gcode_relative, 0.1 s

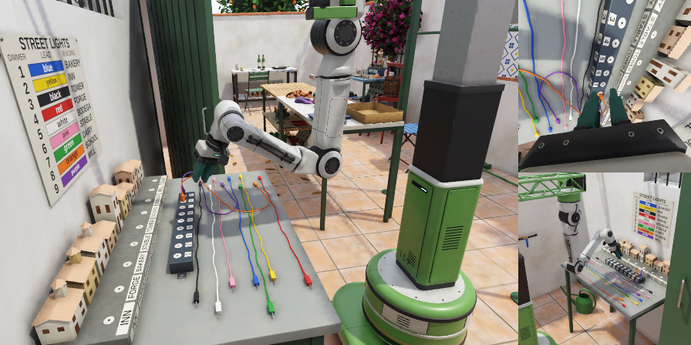R 742 -13 171, 45 -19 -87, 83 45 33, 21. Base. Camera 681 929 562, -12 -92 -38, -99 15 -3

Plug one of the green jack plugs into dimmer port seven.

G91 G1 X-11.8 Y23.1 Z0.0 A4.4 B-0.4 C-1.5 S20.8
